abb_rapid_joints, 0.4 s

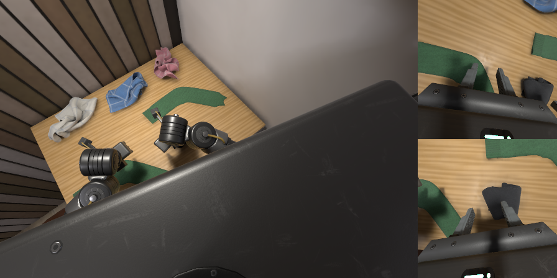R joints 10 2 -47 109 -12 -93 31, 409 11 916, 35 14 -93, 46 -89 4, 60. L joints 12 29 -59 122 41 -93 40, 419 195 917, 42 4 -91, 29 -95 9, 42. Torso joints 902. Base. Head -24 68. Camera 102 -23 1572, 34 -15 -93, -41 -91 0
T_ROB_R: MoveAbsJ [9.7,2.3,-46.8,108.7,-11.8,-93.4,31.4], vmax, fine, tool0;
T_ROB_R: g_MoveTo 59.7;
T_ROB_L: MoveAbsJ [12.2,29.1,-58.8,121.7,41.0,-93.3,39.7], vmax, fine, tool0;
T_ROB_L: g_MoveTo 41.8;
Set_torso [901.8];
Set_base [0.0,0.0,0.0];
Set_head [-23.9,67.9];

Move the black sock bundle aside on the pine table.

T_ROB_R: MoveAbsJ [9.4,1.4,-45.6,108.2,-7.5,-95.2,37.4], vmax, fine, tool0;
T_ROB_R: g_MoveTo 75.7;
